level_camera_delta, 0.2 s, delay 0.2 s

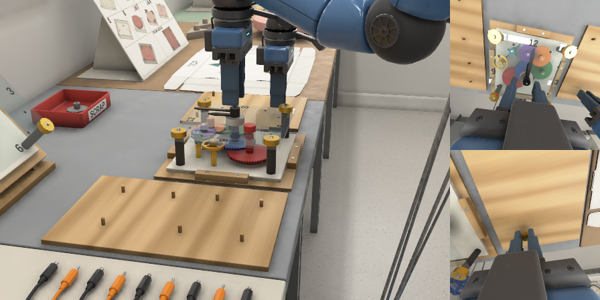R 107 397 1157, -1 100 0, 24 0 97, 15. L 10 317 958, 0 100 1, 24 -1 97, 34. Base. Camera 440, -1 40 91, 100 1 0

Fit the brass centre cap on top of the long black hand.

R489418477500500500485 L486490409500500500500 B500500500
